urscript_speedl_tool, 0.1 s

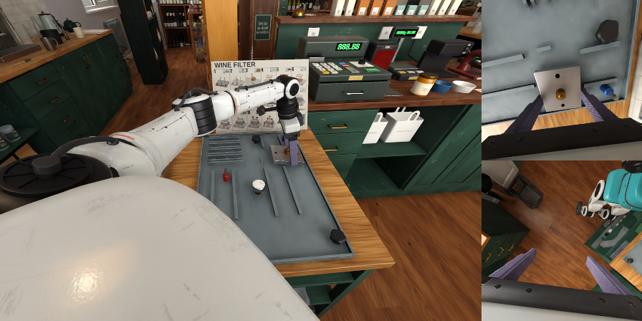R 482 87 -254, 0 100 0, -59 0 81, 128. L 190 479 588, 22 98 1, -2 0 100, 94. Base. Head 54 41. Camera 506, 0 66 75, 100 0 0

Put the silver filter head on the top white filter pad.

speedl(in_tool([0.000, 0.000, 0.000, 0.00, 0.00, 0.00]), a=5) # right
rq_move(0) # right
speedl(in_tool([-0.006, 0.001, 0.001, 0.00, 0.00, 0.00]), a=5) # left
rq_move(88) # left
set_base([0.000, 0.000, 0.00])
set_head([0.00, 0.00])
